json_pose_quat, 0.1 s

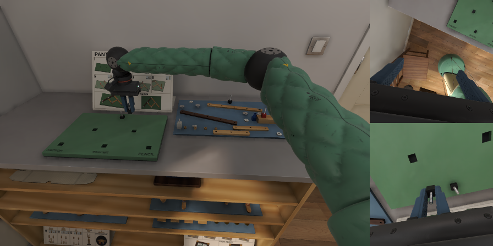R 828 159 88, 0 -1 -100, 20 98 -1, 17. L 548 543 485, 0 0 -100, 0 -100 0, 110. Base. Head -6 34. Camera 150 -4 466, 82 -10 -57, -11 -99 1
{"right": {"position": [0.828, 0.159, 0.088], "rotation": [0.001, -0.099, -0.995, 0.004], "gripper": 0.017}, "left": {"position": [0.548, 0.543, 0.485], "rotation": [0.000, 1.000, 0.000, -0.001], "gripper": 0.110}, "base": [0.000, 0.000, 0.000], "head": [-0.112, 0.594]}

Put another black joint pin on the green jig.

{"right": {"position": [0.813, 0.215, 0.089], "rotation": [0.001, -0.094, -0.996, 0.001], "gripper": 0.000}}
